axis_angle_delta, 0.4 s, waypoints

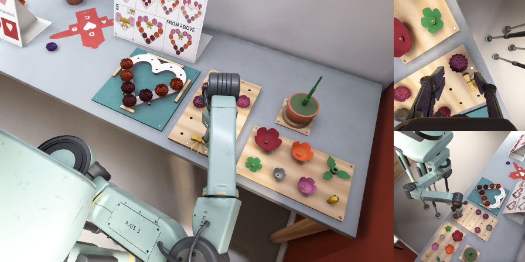R 535 -238 910, 1 0 -100, -87 49 0, 64. Base. Camera 193 -352 1590, 43 23 -87, 46 -89 -1

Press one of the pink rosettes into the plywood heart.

position: -0.4 -1.4 -1.3; rotation: -0.12 -0.06 -0.99 0.3; gripper: 6.3
base: 0.0 0.0 0.0
